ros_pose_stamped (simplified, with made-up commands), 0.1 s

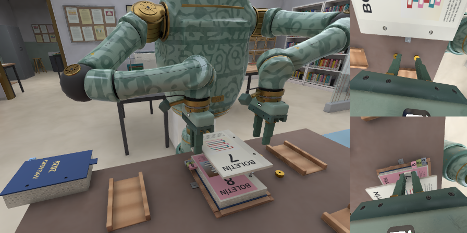R 331 -192 116, 0 0 -100, -100 8 0, 17. L 370 12 123, 1 0 -100, -97 23 -1, 38. Base. Camera 713 -401 403, -86 33 -40, 37 93 -3
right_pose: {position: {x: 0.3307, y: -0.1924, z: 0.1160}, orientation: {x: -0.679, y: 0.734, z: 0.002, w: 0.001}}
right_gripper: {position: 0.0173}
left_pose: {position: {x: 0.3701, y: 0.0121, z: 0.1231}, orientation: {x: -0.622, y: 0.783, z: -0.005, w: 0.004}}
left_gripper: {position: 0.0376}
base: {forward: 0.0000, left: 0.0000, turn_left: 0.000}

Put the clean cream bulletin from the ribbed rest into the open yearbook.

right_pose: {position: {x: 0.3304, y: -0.1919, z: 0.1146}, orientation: {x: -0.679, y: 0.734, z: 0.004, w: 0.006}}
right_gripper: {position: 0.0074}
left_pose: {position: {x: 0.3700, y: 0.0121, z: 0.1231}, orientation: {x: -0.622, y: 0.783, z: -0.005, w: 0.004}}
base: {forward: -0.0001, left: 0.0000, turn_left: 0.000}
